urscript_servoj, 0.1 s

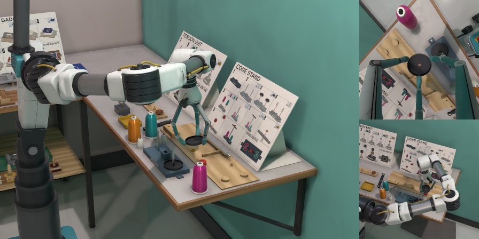R joints 120 59 -114 104 -87 82 109, 533 -281 121, 10 -7 -99, -40 91 -11, 65, tips 0 -39 199, 34 20 199, -34 19 199. Torso joints 270. Base. Camera -213 -1968 1037, 34 84 -41, 93 -38 0
servoj([2.0914, 1.0294, -1.9964, 1.8229, -1.5137, 1.4318, 1.9048])
rq_move(160)
set_thumb([0.000, -0.039, 0.199])
set_index([0.034, 0.020, 0.199])
set_middle([-0.034, 0.019, 0.199])
set_torso([0.270])
set_base([0.000, 0.000, 0.0000])

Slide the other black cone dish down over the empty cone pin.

servoj([2.0969, 0.9410, -1.9548, 1.9045, -1.4216, 1.4480, 1.9312])
rq_move(181)
set_thumb([0.000, -0.034, 0.198])
set_index([0.027, 0.015, 0.198])
set_middle([-0.027, 0.016, 0.198])
